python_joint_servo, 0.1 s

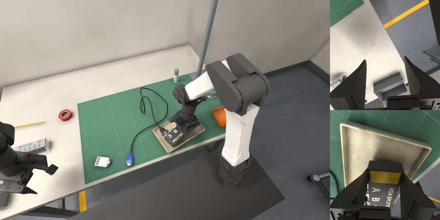R joints 3 21 129 33 81 -105, 345 -299 774, -7 15 -99, -95 -32 2, 60. L joints -4 11 116 59 101 59, 313 312 876, -11 18 -98, -87 45 18, 75. Camera 19 -29 1495, 52 -23 -82, -41 -91 0
right.servo_j([0.058, 0.366, 2.258, 0.578, 1.414, -1.840])
right.gripper.move(0.060)
left.servo_j([-0.069, 0.184, 2.031, 1.023, 1.758, 1.024])
left.gripper.move(0.075)

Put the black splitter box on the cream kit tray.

right.servo_j([0.058, 0.393, 2.263, 0.542, 1.415, -1.840])
right.gripper.move(0.050)
